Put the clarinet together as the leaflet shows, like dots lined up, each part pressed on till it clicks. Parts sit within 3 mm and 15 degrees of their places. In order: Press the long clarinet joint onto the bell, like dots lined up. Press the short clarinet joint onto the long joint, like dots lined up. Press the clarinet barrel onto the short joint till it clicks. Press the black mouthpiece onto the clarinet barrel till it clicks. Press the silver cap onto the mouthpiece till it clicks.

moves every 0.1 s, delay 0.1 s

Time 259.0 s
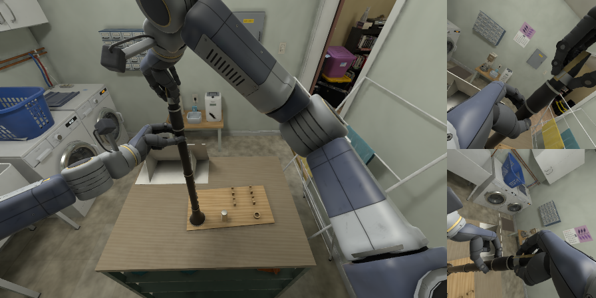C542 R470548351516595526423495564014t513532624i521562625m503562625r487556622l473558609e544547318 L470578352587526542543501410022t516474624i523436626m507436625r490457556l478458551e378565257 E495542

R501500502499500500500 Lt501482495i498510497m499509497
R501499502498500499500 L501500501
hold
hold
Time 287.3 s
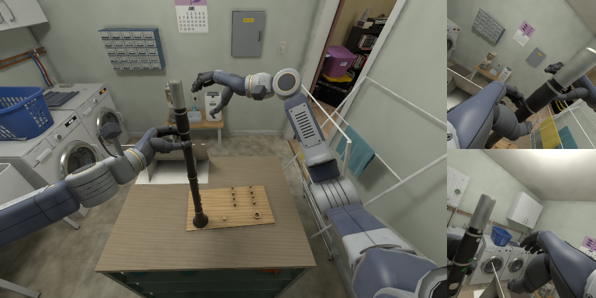C542 R488561373432572512439435545070t515504625i521589625m504590625r488589622l474588609e571594309 L475578348587526541543500410034t516479624i524431626m506430625r490460566l479461559e379570257 E495542

Lt499495500i500506500m500505500
Lt500495500i500507500m500505500
Lt500499500i500502500m500501500
Lt501492498i499504498m500503498r500500499
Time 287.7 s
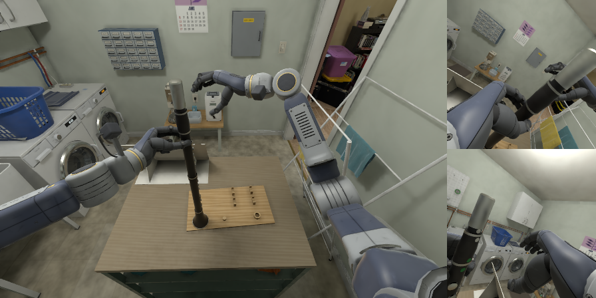C542 R488561373432572512439435545070t515504625i521589625m504590625r488589622l474588609e571594309 L475578348587526541543500410025t515476625i524437626m507435626r490460566l479461559e379570257 E495542

Lt501484496i498507497m499506497r500500497l501499498
Lt502480495i498510497m499508497
Lt502477493i498512496m499510496r500500497l501500497
Lt502476492i498513495m500511495r500500497l500500498
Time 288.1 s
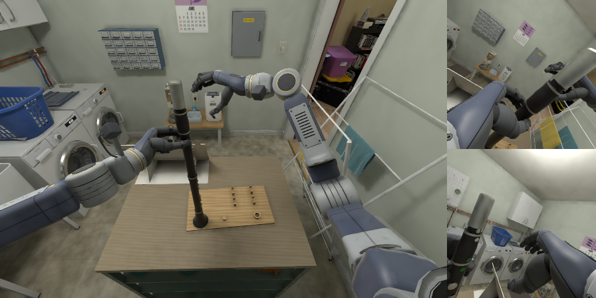C542 R488561373432572512439435545070t515504625i521589625m504590625r488589622l474588609e571594309 L475578348587526541543500410023t515474624i523437626m506435625r490460564l479460557e379570257 E495542

Lt502478493i498513496m500511496r500500497l500500498
Lt502479493i499512496m500510496r500500497l500500498
L501500498r500500497l500499498
Lt502480494l500499498
